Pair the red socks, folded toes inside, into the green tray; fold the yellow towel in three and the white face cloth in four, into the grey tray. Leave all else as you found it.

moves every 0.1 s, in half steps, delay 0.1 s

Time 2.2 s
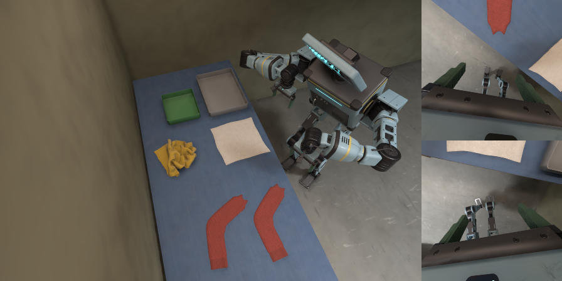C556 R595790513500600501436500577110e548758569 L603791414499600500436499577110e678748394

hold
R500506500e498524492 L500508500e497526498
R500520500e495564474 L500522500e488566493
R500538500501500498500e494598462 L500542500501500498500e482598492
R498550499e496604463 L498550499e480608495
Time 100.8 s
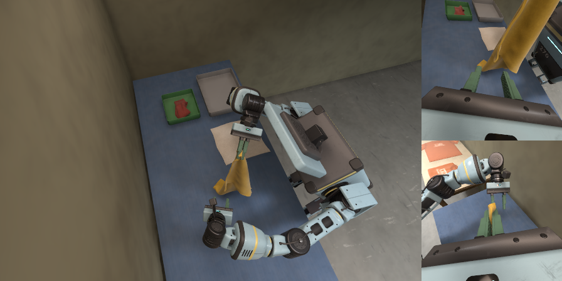C556 R522723378475558422404476513004e527742478 L504766357513558581599500484045e570759309

hold
hold
hold
hold
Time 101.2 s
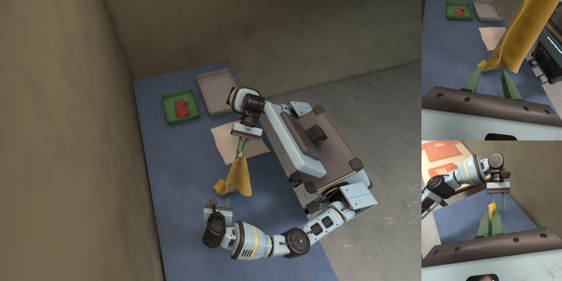C556 R522723378475558422404476513004e527742478 L504766357513558581599500484045e570759309

hold
hold
hold
hold
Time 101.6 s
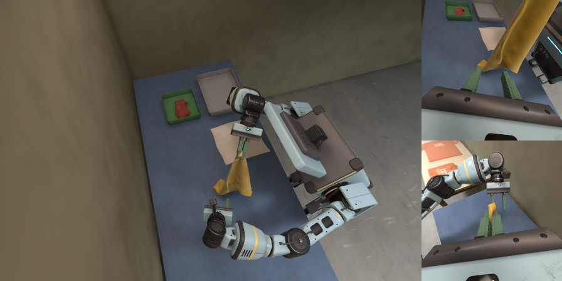C556 R522723378475558422404476513004e527742478 L504766357513558581599500484045e570759309

hold
hold
hold
hold
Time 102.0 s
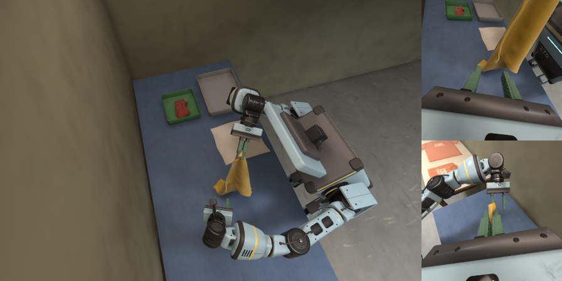C556 R522723378475558422404476513004e527742478 L504766357513558581599500484045e570759309

L507510523e502518488
L513520544e507530479
L517526552e507526479
L517524552e507520483
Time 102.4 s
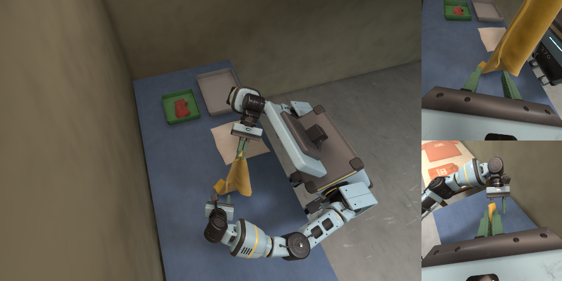C556 R522723378475558422404476513004e527742478 L506770364513558581599500484045e571764306

L517524552e506520487
L514520547e501526492
L510514528
hold
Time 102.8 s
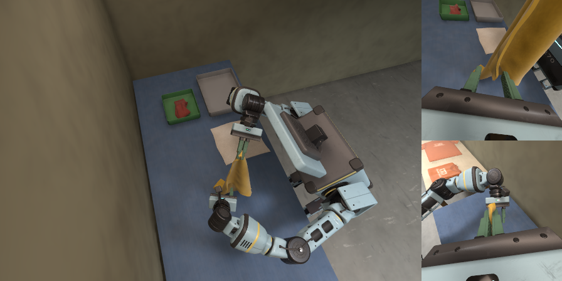C556 R522723378475558422404476513004e527743478 L509774373513558581599500485045e571767304

hold
L500502500500500500460
L500502500500500500460
L500500500500500500463
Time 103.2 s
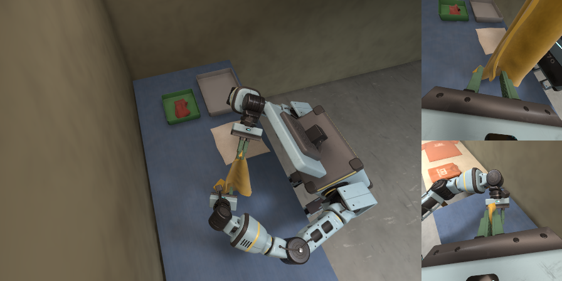C556 R522723378475558422404476513004e527742478 L510774373513558581599500485023e571768304

hold
hold
hold
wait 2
R495500503497510495500 L500494494497496503500
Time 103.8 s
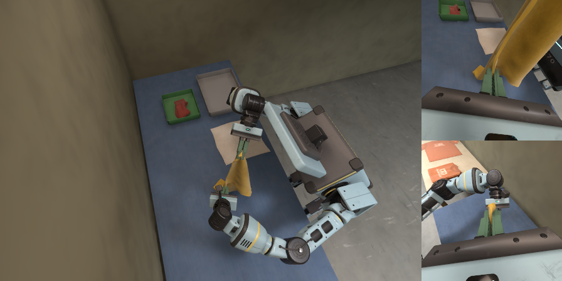C556 R522723378475558422404476513004e527743478 L510774373513558581599500485003e571768304

R487498506494520487500 L497490489492492506500
R482496509492528485500 L497486484489492507500
R479498512493532483500 L497484482487492506500
R479500512492532480500 L497484482487490506500
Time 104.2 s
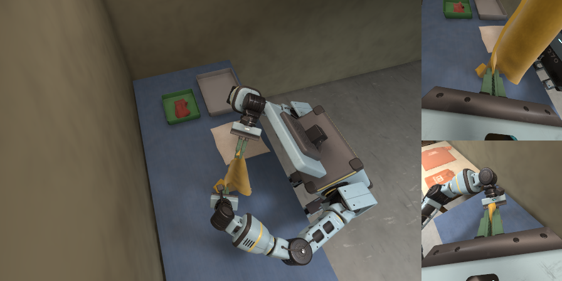C556 R520722380469557424405484526004e528742479 L509772371507562578599503489003e573766303

R482498511492534480500 L497484482487490508500
R480498510492534480500 L497484482489490509500
R479498512492534480500 L498484480489490509500
R479498512492534480500 L497484482487490506500
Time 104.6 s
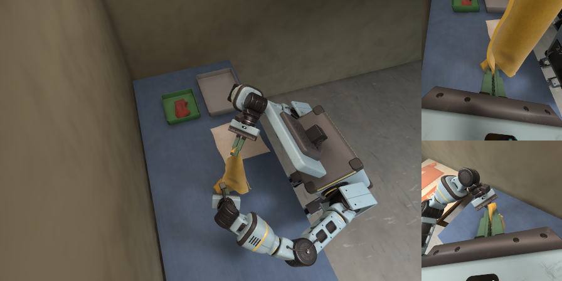C556 R516722382459557429413499549004e529740480 L509769368498569573600508495003e576761301

R479496512494534481500 L497482484487490506500
R479498512494532481500 L497482484487490508500
R480498510491532482500 L497480482487490508500
R478498510491534482500 L495478482487490508500
